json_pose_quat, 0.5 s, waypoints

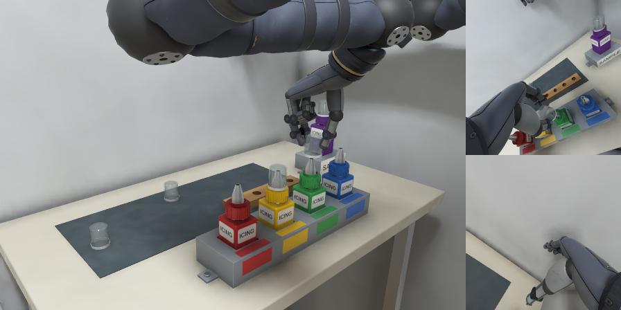R 681 -190 314, 0 0 -100, 100 0 0, 96, tips 15 -12 123, 21 106 124, 4 106 125, -13 107 122, -28 104 102. L 387 -47 168, 0 0 -100, -100 0 0, 23, tips 15 -27 124, 24 -65 125, 6 -64 125, -10 -42 56, -22 -42 51. Camera 21 504 374, 67 -66 -34, -70 -72 0
{"right": {"position": [0.681, -0.190, 0.314], "rotation": [0.000, -0.707, -0.707, 0.000], "gripper": 0.096, "thumb": [0.015, -0.012, 0.123], "index": [0.021, 0.106, 0.124], "middle": [0.004, 0.106, 0.125], "ring": [-0.013, 0.107, 0.122], "little": [-0.028, 0.104, 0.102]}, "left": {"position": [0.387, -0.047, 0.168], "rotation": [0.003, -0.708, 0.707, 0.000], "gripper": 0.023, "thumb": [0.015, -0.027, 0.124], "index": [0.024, -0.065, 0.125], "middle": [0.006, -0.064, 0.125], "ring": [-0.010, -0.042, 0.056], "little": [-0.022, -0.042, 0.051]}}

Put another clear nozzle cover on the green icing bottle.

{"left": {"position": [0.389, -0.048, 0.164], "rotation": [0.002, -0.708, 0.707, 0.001], "gripper": 0.008, "thumb": [0.016, -0.041, 0.120], "index": [0.023, -0.058, 0.123], "middle": [0.006, -0.058, 0.123], "ring": [-0.011, -0.042, 0.056], "little": [-0.021, -0.041, 0.052]}}
